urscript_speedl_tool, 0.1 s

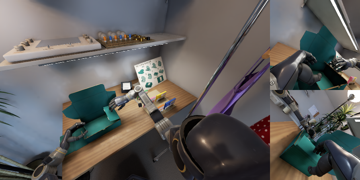R -153 562 439, -52 85 -3, -73 -47 -50, 50, tips 15 13 124, 21 77 125, 4 79 125, -12 80 121, -28 79 109. L -329 564 290, 78 16 60, 53 35 -77, 40, tips 17 -21 124, 21 -76 125, 4 -76 125, -14 -80 122, -28 -78 109. Base. Camera 652, 0 64 77, 100 0 0

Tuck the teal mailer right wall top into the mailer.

speedl(in_tool([0.010, 0.010, 0.061, 0.55, -0.21, -0.15]), a=5) # right
rq_move(142) # right
set_thumb([0.000, 0.012, 0.000]) # right
set_index([-0.001, -0.025, -0.001]) # right
set_middle([0.000, -0.014, 0.000]) # right
set_ring([0.000, -0.014, 0.000]) # right
set_little([0.000, 0.000, 0.000]) # right
speedl(in_tool([0.000, 0.000, 0.000, 0.00, 0.00, 0.00]), a=5) # left
rq_move(124) # left
set_thumb([-0.011, 0.010, 0.000]) # left
set_index([0.000, 0.000, 0.000]) # left
set_middle([0.000, 0.000, 0.000]) # left
set_ring([0.000, 0.010, 0.000]) # left
set_little([0.000, 0.000, 0.000]) # left
set_base([0.000, 0.000, 0.00])
